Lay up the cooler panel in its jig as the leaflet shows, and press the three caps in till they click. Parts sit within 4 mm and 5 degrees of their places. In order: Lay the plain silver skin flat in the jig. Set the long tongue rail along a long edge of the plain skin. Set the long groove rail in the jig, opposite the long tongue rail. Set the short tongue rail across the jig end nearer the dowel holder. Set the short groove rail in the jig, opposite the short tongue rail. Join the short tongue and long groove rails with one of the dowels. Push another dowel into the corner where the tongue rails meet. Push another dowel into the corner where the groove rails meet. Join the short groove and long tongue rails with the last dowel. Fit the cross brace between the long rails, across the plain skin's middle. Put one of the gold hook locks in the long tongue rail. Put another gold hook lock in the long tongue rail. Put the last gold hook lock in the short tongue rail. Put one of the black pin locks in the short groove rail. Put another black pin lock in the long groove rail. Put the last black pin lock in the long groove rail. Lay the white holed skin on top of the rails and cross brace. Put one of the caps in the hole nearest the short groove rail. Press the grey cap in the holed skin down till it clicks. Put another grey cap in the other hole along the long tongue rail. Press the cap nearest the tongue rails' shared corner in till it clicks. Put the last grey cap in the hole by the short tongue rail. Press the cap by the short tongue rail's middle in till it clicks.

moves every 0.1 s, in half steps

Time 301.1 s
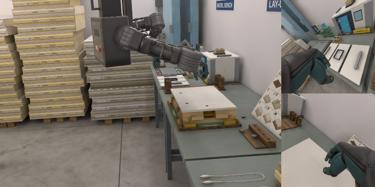C517 R588611664499600500598501518020t515529624i523565626m506564625r490540566e558563567 L530622821500600500449500414030t515476624i521431625m504431625r487431622e530527727

hold
hold
hold
R517508495500498500500t500493500i500507500m500507500
R536516488500496500500
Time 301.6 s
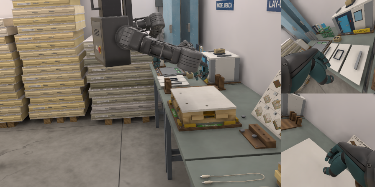C517 R590611663499600500598501518023t515528624i523566626m506566625r490540566e557563567 L530622821500600501449501414030t515476624i521431625m504431625r487431622e530527727

R560524482500494500500
R578530479500490500500
R589534474500488500500
R593536472502488499500
